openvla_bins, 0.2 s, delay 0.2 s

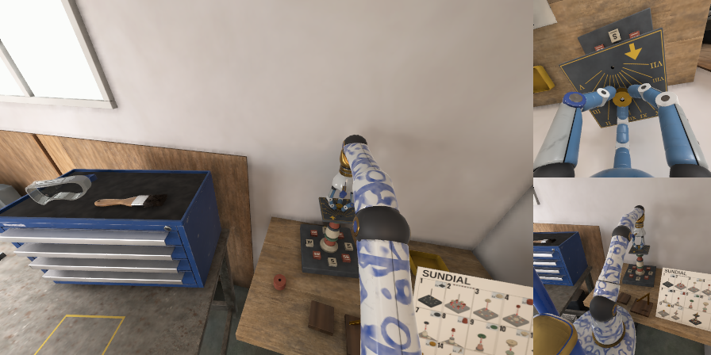R 290 111 748, 1 85 52, -58 -42 70, 21, tips 0 -19 146, 17 8 147, -15 10 146. Base. Camera 771, 0 -85 -53

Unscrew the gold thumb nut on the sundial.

128 128 129 126 55 82 11 128 128 128 128 128 128 128 128 128 128 128 128
